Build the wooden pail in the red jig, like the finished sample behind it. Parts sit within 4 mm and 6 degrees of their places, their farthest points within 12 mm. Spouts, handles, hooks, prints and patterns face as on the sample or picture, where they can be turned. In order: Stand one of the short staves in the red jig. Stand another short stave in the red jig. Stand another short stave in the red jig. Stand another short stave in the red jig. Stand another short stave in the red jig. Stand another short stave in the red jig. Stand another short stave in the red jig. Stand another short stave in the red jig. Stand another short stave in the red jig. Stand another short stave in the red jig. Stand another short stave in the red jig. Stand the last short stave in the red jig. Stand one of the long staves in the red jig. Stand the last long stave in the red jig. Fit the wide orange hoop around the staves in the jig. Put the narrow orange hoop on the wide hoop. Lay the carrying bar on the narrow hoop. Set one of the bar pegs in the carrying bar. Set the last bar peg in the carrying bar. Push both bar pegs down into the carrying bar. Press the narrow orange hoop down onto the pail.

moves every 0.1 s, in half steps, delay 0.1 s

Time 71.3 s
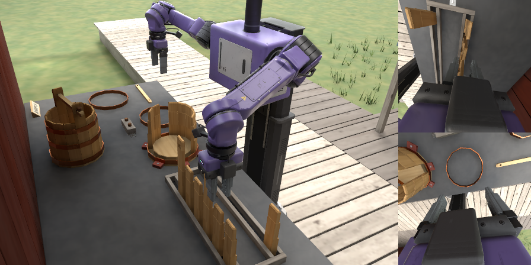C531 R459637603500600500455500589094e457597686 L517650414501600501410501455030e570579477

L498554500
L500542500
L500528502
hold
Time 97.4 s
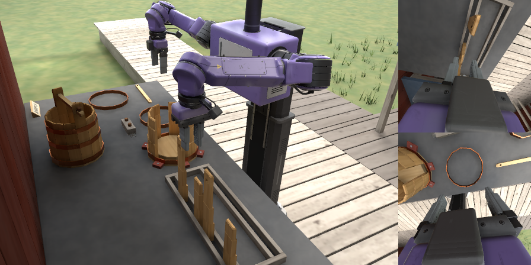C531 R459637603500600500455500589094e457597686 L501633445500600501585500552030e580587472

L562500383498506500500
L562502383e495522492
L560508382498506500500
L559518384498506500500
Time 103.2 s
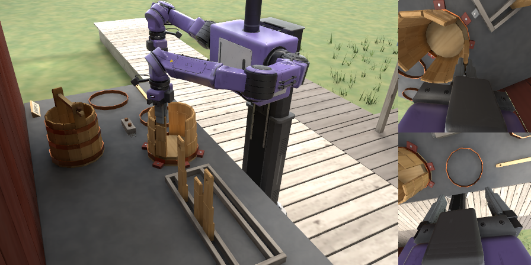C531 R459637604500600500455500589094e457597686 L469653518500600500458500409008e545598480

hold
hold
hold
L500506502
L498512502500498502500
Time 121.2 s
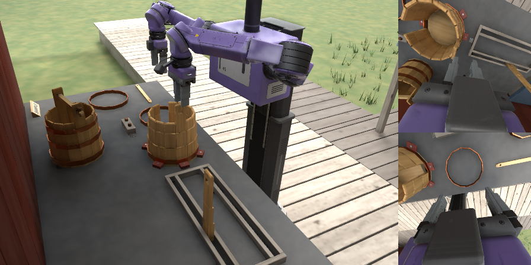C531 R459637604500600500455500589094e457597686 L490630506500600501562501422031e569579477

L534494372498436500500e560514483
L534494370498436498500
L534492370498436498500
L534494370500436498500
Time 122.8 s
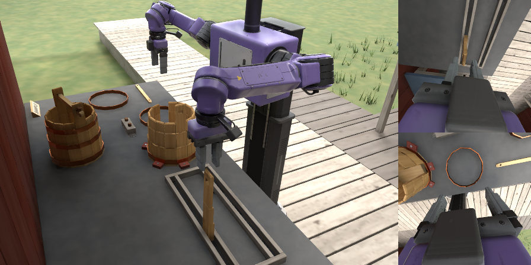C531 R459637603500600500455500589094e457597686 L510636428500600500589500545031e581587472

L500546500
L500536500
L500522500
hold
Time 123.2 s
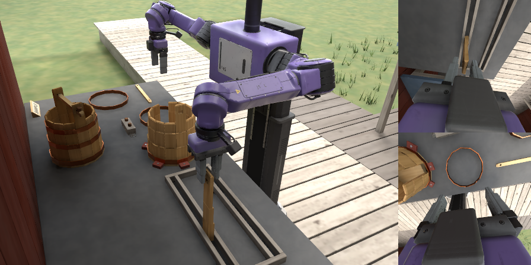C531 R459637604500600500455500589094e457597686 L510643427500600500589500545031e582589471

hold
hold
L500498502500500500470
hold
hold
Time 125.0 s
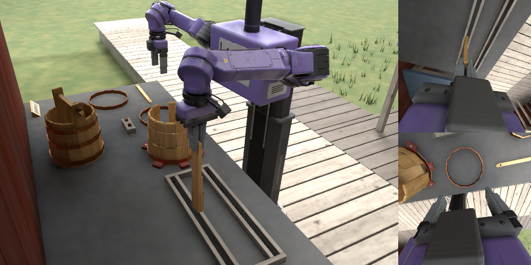C531 R459637603500600500455500589094e457597686 L497626446500600500579500562009e575579476

L425500608502466500500e452470524
L425500606502466500500e447470530
L425498606500466500500e443470534
L425500606500466500500e439474537
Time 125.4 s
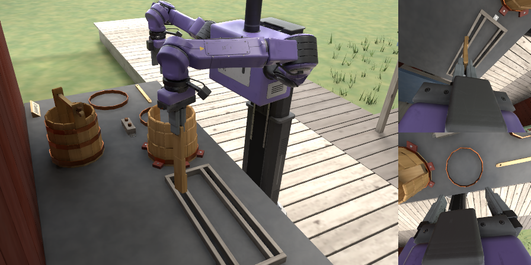C531 R459637604500600500455500589094e457597686 L485626463500600500565500576009e566573481

L425500608500466500500
L425500606500466500500
L425500606500468500500
L425498606500468502500e429488555
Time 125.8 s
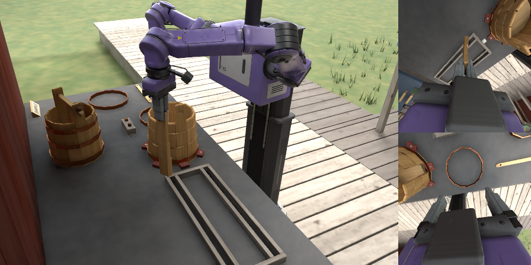C531 R459637604500600500455500589094e457596686 L472626482501600500548500588009e553568490

L425500606500466502500
L425500606500466502500
L425500606500466500500
L425498606500468500500
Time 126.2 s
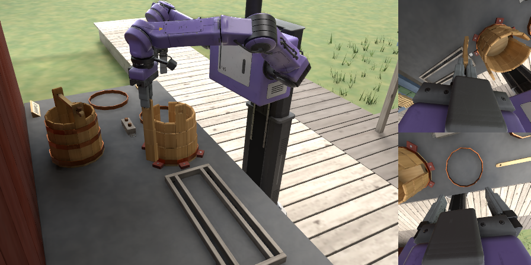C531 R459637603500600500455500589094e457596686 L458626502501600500528500596009e540568502

L425498608500468502500
L433500611500466502500e434526579
L443500616502466502500
L460500619502466502500
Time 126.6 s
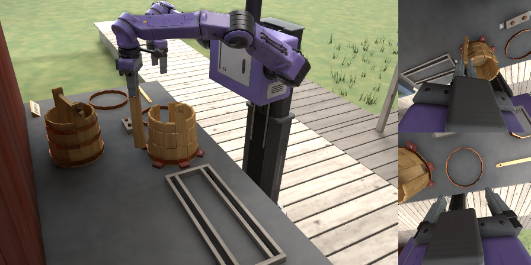C531 R459637604500600500455500589094e457597686 L445626522501600500507500600009e527572518

L478498625500466502500
L502498627500466500500
L524500624500464500500e506474547
L547504616500464500500e522462524
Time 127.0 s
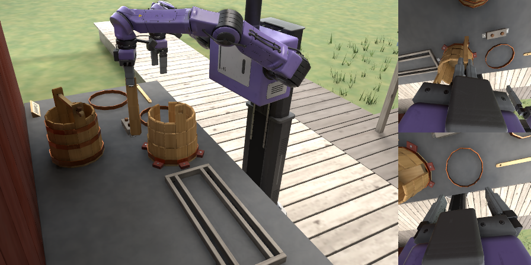C531 R459637604500600500455500589094e457597686 L442626544501600500486500599009e525570530

L566510604500466500500
L582522575502468500500
L591534545502470500500
L586538507502474498500
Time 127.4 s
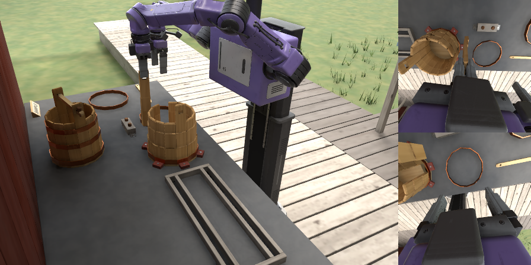C531 R459637604500600500455500589094e457597686 L454629562500600500465500594009e533560532

L572534480500482498500
L549524466500490498500
L529514468e520490470
L514506481e510498479
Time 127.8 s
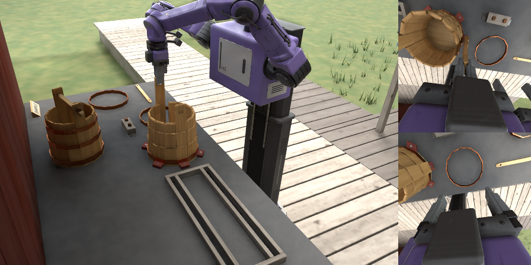C531 R459637603500600500455500589094e457597686 L466635559500600500455500589009e540555527

hold
hold
hold
L502500494
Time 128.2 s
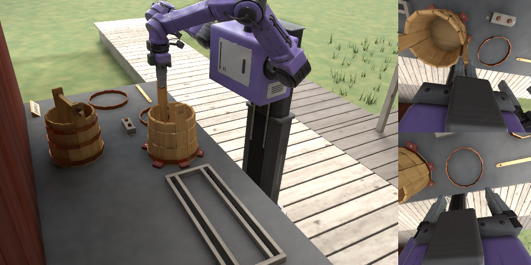C531 R459637604500600500455500589094e457597686 L467635558501600500455500589009e540555526

L505500488
L505500484
L505502486
L505508490
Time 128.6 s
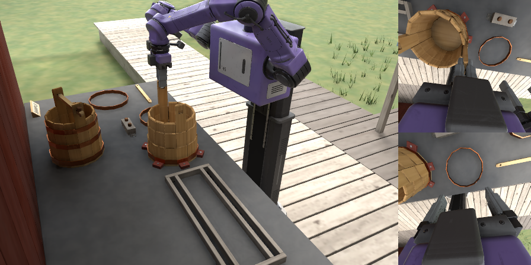C531 R459637604500600500455500589094e457597686 L467636556501600500455500589009e541555525

L502514496
L500520498
L500524500
L500524500
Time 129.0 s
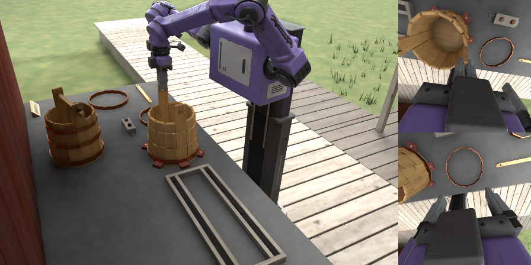C531 R459637604500600500455500589094e457597686 L467639555500600500455500589009e540555524

L502520500
L500512500
hold
hold
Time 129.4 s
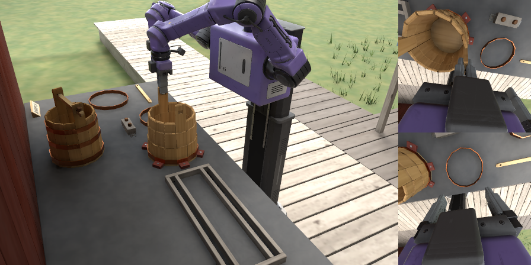C531 R459637604500600500455500589094e457597686 L468642555501600500455500589009e539556524

hold
hold
R500500500500500500460 L502500500500500500522
R500500500500500500460
R500500500500500500460
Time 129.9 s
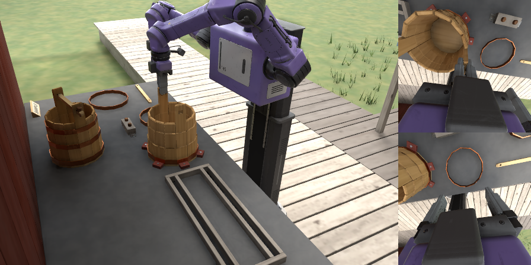C531 R459637604500600500455500589067e457597686 L468642555501600500455500589031e539556524

R500500500500500500460
R500500500500500500460
R500500500500500500482
hold
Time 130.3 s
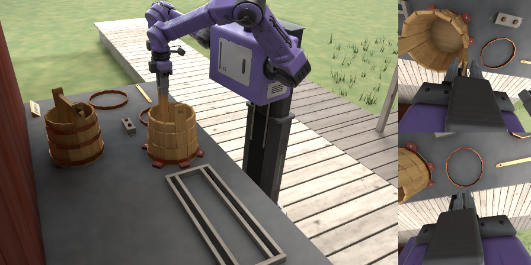C531 R459637604500600500455500589000e457597686 L468642555501600500455500589031e539556524

hold
R498498496 L500494500
R493498489498500500500 L500484500
R483496481496500498500 L500466500
R474496470492498497500 L500444500502500500500
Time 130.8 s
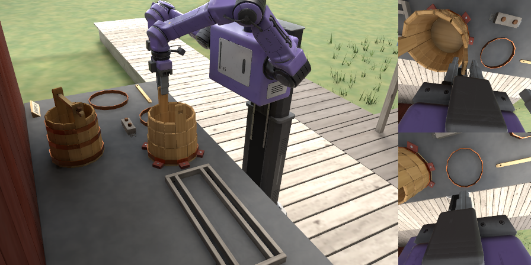C531 R457637602500600499455501589000e457596685 L468639555501600500455500589031e540555525

R463494457490498495500 L500428500504500502497
R454492446488498495500 L498422500506500502500
R445490437487498493500 L495432492508498505500e520492481
R437488431485498493500 L488448475510498505500
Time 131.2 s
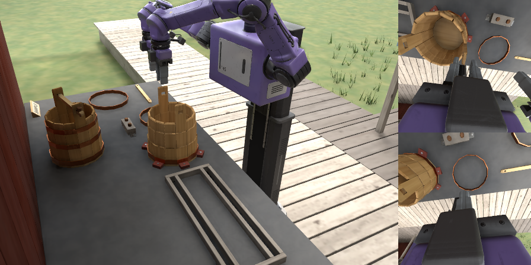C531 R450636593504600493454508588000e454593680 L467626555499600503455497589028e544552524

R432488424483498493500 L476464450513498507493
R430488422483498493500 L466476425515498507500
R432488422483498493500e474494444 L455486404517498509496
R432488422483498493500e475498442 L452494394519498510500
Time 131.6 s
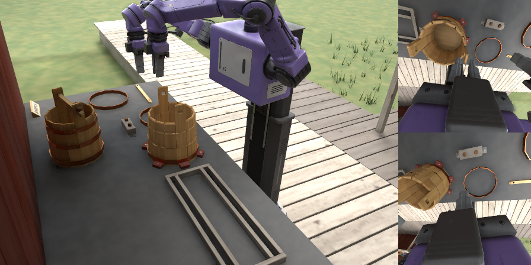C531 R439634582509598484454518587000e449590671 L463621546495599511454488588017e545555515

R432488422483498491500e475500440 L451498390519498510496
R430488422483498491500e477498436 L451500390519498510500
R432486424483498493500e479502434 L449504388517496511497
R432486424483498493500 L449510390517496511500
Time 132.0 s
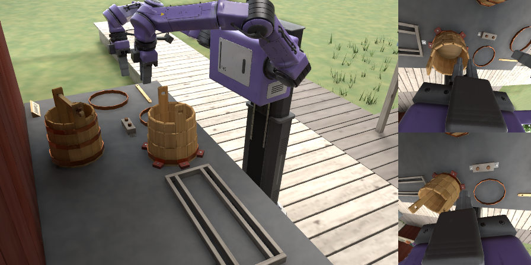C531 R426632568515596474454530584000e445590659 L454620526489597523454475585009e543563504

R436486427483498493500 L451516390517496511500
R439488429485498493500 L450522392517498511500
R445490437487500493500 L454526400517498511491
R452490446488500495500 L461528415515498509500
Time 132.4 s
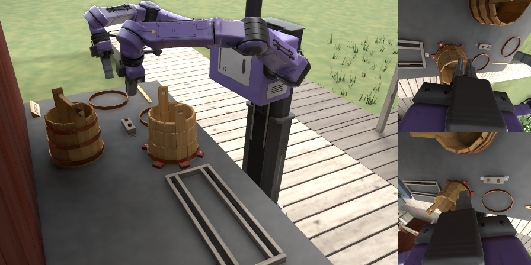C531 R415629555520592466454540580000e443590645 L444623506482593533455462581000e537576498

R463492459490500495500 L469524435511498507500
R474494470492500497500 L479518458508498505500
R483496483494500500500e498512478 L488510477
R493496493496500500500
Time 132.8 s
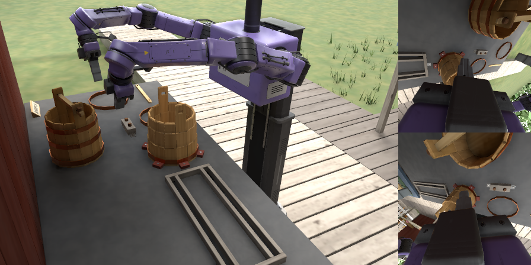C531 R408628547523589461456546577000e442591638 L439628494478589540455454577000e531585498

hold
L500500502
hold
hold
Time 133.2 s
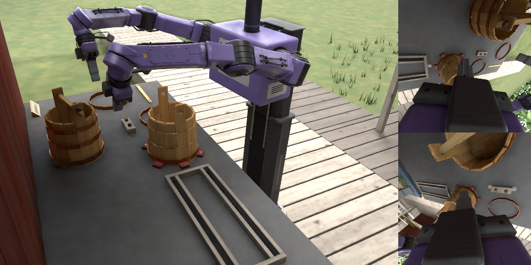C531 R408628547523589460456546577000e442592637 L439628494478589540455454577000e530586498

B500500498
B499500492
B497500483
B496500473
R500500506 L500498506 B495500465
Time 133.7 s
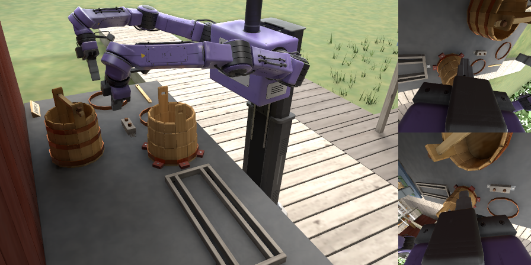C531 R407628552522589459458546578000e445592643 L436628498479589541458454578000e527586500

B494500457
R500500504 B492500449
L500500502 B491500442
B490501436
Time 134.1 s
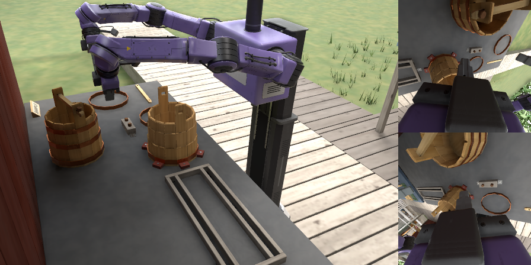C531 R404628576516589457469546583000e455592662 L425628518485589543469454583000e515586508

L500498504 B490501430
R500500502 B489501426
R500500502 B489501422
B488501419
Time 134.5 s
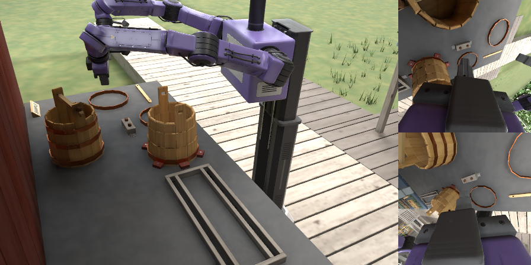C531 R406628613507589454488546588000e475592686 L415628552494589545487454588000e500586524

B488501417
B488501416
B489501416
B489501417
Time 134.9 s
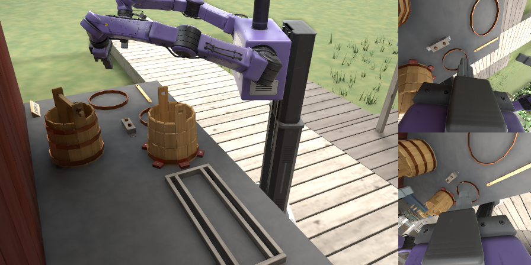C531 R419628653495589454509546588000e503592708 L412628592506589545509454588000e488586544

B489501420
B489501424
B490501428
B491501433
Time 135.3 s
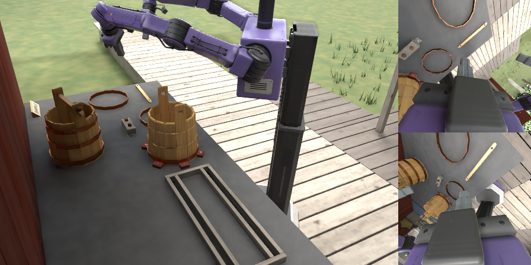C531 R439628687485589456529546584000e533592721 L418628629516589543529454584000e481586565

B492501439
R498500498 B492501447
B493501454
L500500496 B495501463
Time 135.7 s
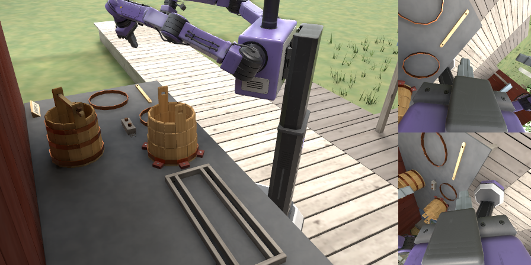C531 R458628709477589459543546577000e556592726 L428628655523589540543454578000e479586580

R498498496 L500500496502500500500 B497501471
R496500496 L496500496 B498501480
B499501488
R498500498 L498500496 B504501501
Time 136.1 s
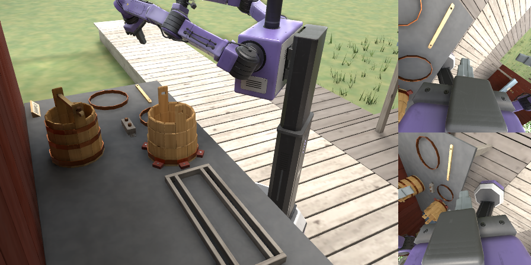C531 R468628717474589461549546574000e564592726 L434628665526589538549454574000e479586585

R498500498 B514501516
B526502532
L486506497 B538502543
R486506497 L486508497 B547502551
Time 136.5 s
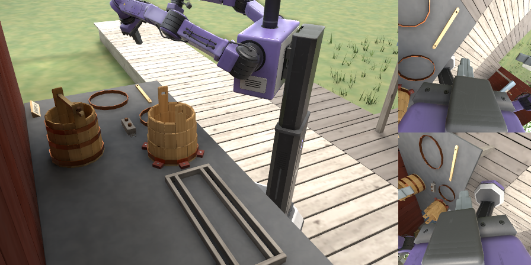C531 R448627707478589459541546579000e542592727 L420627652521589541541454579000e473586577

B552503558
B553503562
L500496494 B549502558
B542501549
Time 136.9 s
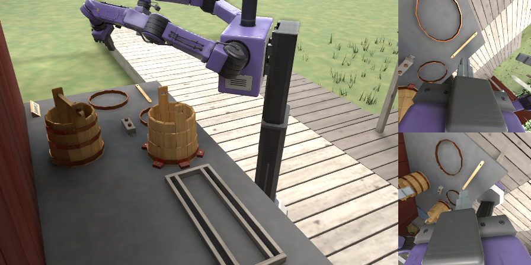C531 R413628690486589456527546584000e499592725 L395628632515589544527454584000e459586564

B532501539
L508496505 B520500524
R508496505
R509496507 L509494509
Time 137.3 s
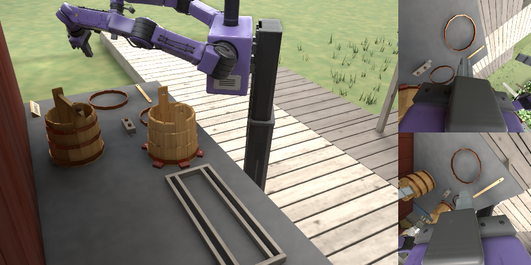C531 R394629677491589455519546587000e481592722 L381629617511588545518453586000e453586559

L509494507
hold
R496502496
hold
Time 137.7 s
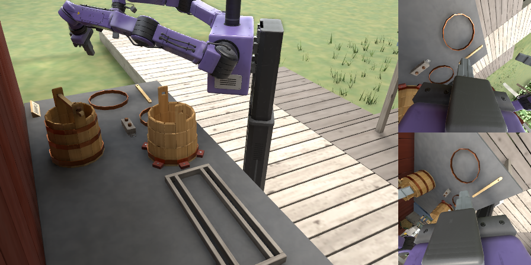C531 R396628678490589455519546587000e482592722 L383628618510589545519454587000e454586559

hold
hold
hold
hold
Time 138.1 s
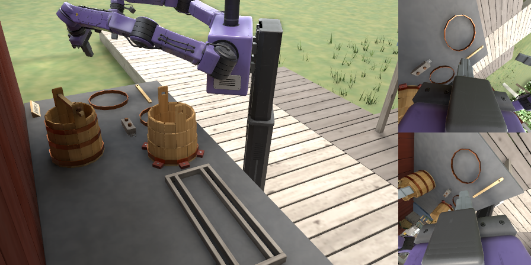C531 R395628678490589455519546587000e481592722 L383628618510589545519454587000e454586559

hold
R498512498 L498512498
R500526498 L500526498
R500554498 L500552496
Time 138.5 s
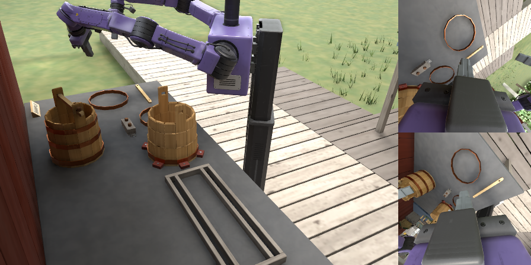C531 R395629677490589455519546587000e481593722 L382629617510589545519454587000e454586558

R496578496 L498578494
R494604494500498500500 L499604492500498500500
R493620491e492552505 L497622492
R494630494e490560503 L499630492
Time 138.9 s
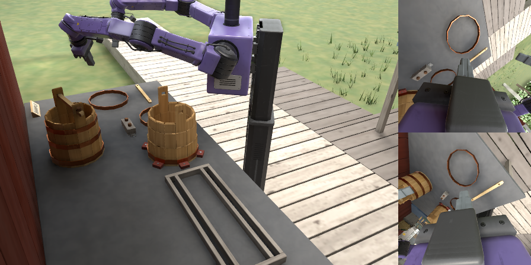C531 R395644677491589455518546587000e480599723 L382644616510589545518454587000e452590555

R495632492 L499632492500498500500
R496632494500498500500 L499632492
R496628494 L499628492
R496618494 L498616494
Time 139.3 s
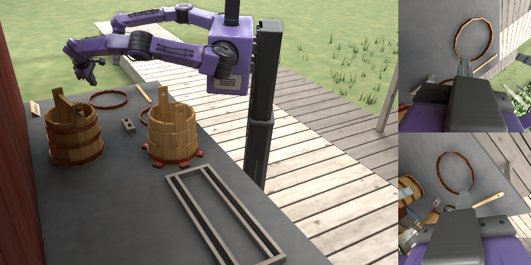C531 R394671675492589455517546587000e478609722 L382671615510589545517454587000e450601555

R498600496e491550487 L500600496
R500574500 L500574498
R500548500 L500548500
R500522500 L500522500
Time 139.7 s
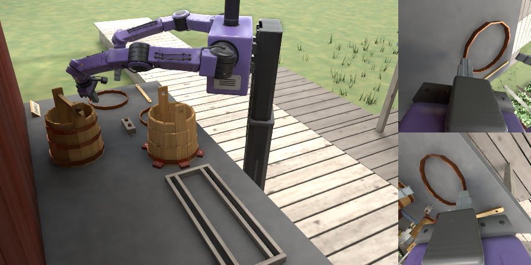C531 R393686675492589455517546587000e477617720 L382686614510589545517454587000e449610557

hold
hold
hold
L500500500
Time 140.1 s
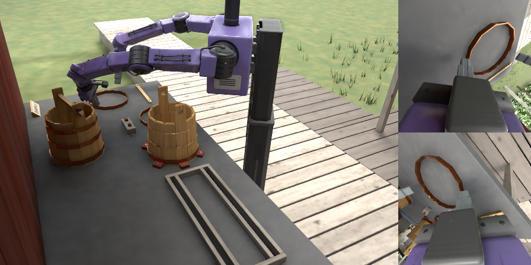C531 R393687675491589455517546587000e477617720 L382687614509589545517454587000e449610557

hold
R500504500 L500504500
R500512496 L502510504
R501526492 L503524508
R501540488 L503540512
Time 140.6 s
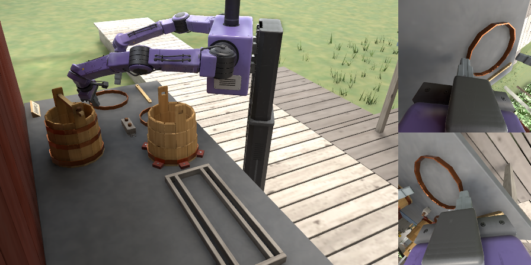C531 R393690674491589455517546587000e476618719 L382690615509589545517454587000e449611558

R499542486 L505544516
R497534482 L504534520
R498520480 L504520524
R498506478 L504508522
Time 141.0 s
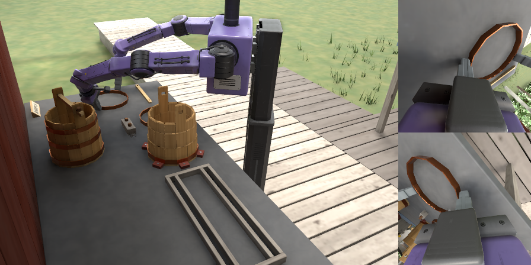C531 R393695671492589455517546587000e475621716 L383695618510589545517454587000e449617562

R499500484 L503502516
R499498490
R499494490 L501494508
R499484492 L503486508
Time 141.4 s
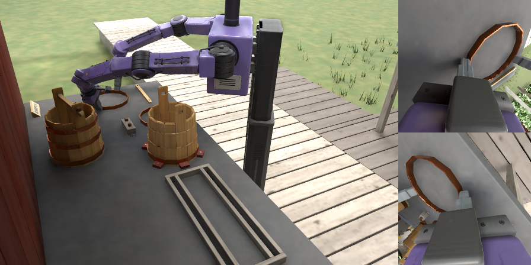C531 R393696670491589455517545587000e474620716 L383695620509589545517454587000e450617563

R501464490498500502500 L503466508
R505440490e509478519 L507442507
R515420489498502502500 L514420505502504500500
R527404486498506500500 L522404504502506500500e501428460
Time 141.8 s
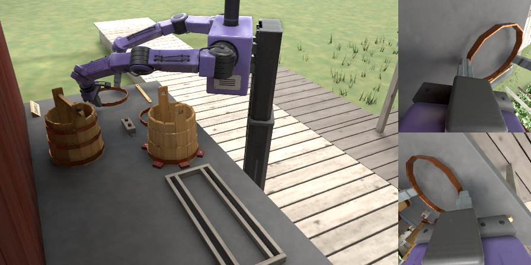C531 R393687670491589456518545587000e476616719 L383687620509589544518455587000e449609560

R539396485498508500500 L530396504502508498500
R550394482496508500500 L536394503504510498500
R554394482496508500500 L538394503504512498500
R556396482498510500500e543452540 L540396503502512498500
